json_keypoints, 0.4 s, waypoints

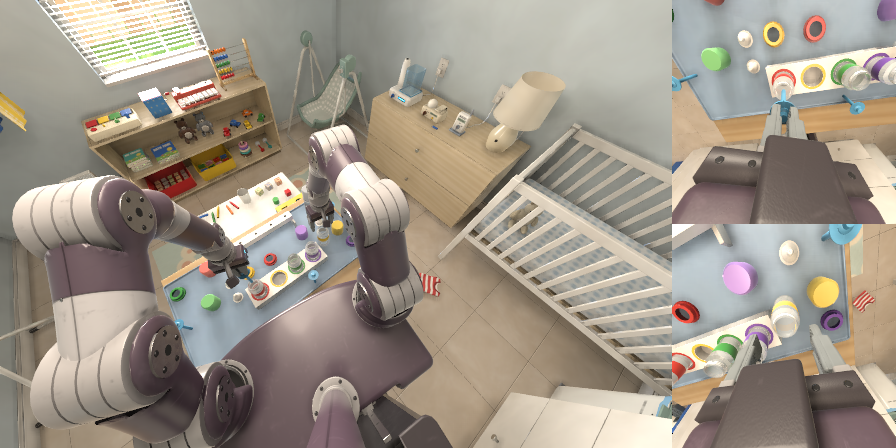R 445 -225 164, 0 1 -100, -3 -100 -1, 70. L 369 101 250, 1 0 -100, -20 -98 0, 12. Base. Camera 0 -37 937, 46 -26 -85, -50 -87 0
{"right": {"points": [444.9, -226.4, 284.1, 446.0, -180.4, 164.5, 443.1, -270.5, 163.8]}, "left": {"points": [367.7, 100.8, 369.7, 365.6, 85.0, 249.7, 371.9, 116.2, 249.7]}, "base": [0.0, 0.0, 0.000]}

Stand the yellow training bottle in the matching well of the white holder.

{"right": {"points": [444.7, -227.8, 237.3, 445.7, -181.8, 117.6, 442.9, -272.0, 116.9]}, "left": {"points": [359.0, 102.7, 333.7, 357.1, 87.8, 213.7, 363.0, 117.2, 213.7]}, "base": [-0.1, 0.1, 0.000]}
